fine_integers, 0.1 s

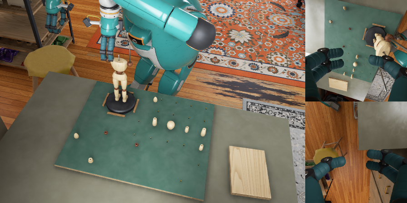R 423 -198 255, 1 0 -100, 86 51 1, 35, tips 0 -27 129, 12 26 131, -12 25 131. L 453 164 343, 15 8 -99, -76 -63 -16, 43, tips 0 31 130, 12 -30 131, -12 -29 131. Base. Camera 940 777 990, -51 -42 -75, -68 73 5
42307,-19792,25533,15491,27258,117,3548,0,-2700,12930,1152,2596,13102,-1151,2521,13068,45262,16409,34305,-27176,12818,-1497,4315,0,3073,12960,1151,-2954,13052,-1152,-2949,13059,0,0,0

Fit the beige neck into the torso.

42263,-19777,25545,15489,27259,113,3528,0,-2693,12932,1151,2537,13084,-1152,2529,13059,49249,18321,31405,-27813,11932,-1426,4307,0,3089,12963,1152,-2915,13048,-1151,-2961,13057,0,-1,0
